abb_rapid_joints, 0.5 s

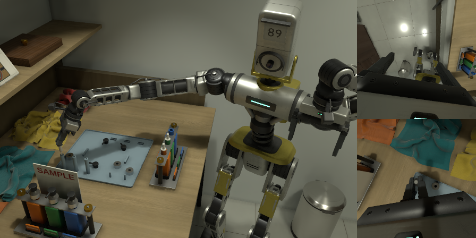R joints 61 61 -39 46 -123 66 11, 543 -666 154, 44 -29 -85, -55 -83 0, 9. L joints 155 43 -122 93 -46 104 -137, 370 236 443, 0 0 -100, 0 -100 0, 110. Torso joints 430. Base. Camera 1176 293 977, -71 -44 -55, -54 84 4
T_ROB_R: MoveAbsJ [61.4,60.8,-39.5,45.7,-123.5,66.2,11.4], vmax, fine, tool0;
T_ROB_R: g_MoveTo 8.8;
T_ROB_L: MoveAbsJ [154.7,43.0,-122.4,93.5,-45.5,104.4,-137.2], vmax, fine, tool0;
T_ROB_L: g_MoveTo 110.0;
Set_torso [429.8];
Set_base [0.0,0.0,0.0];

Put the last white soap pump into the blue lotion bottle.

T_ROB_R: MoveAbsJ [76.3,61.3,-40.4,46.4,-126.6,79.4,7.7], vmax, fine, tool0;
T_ROB_R: g_MoveTo 7.5;
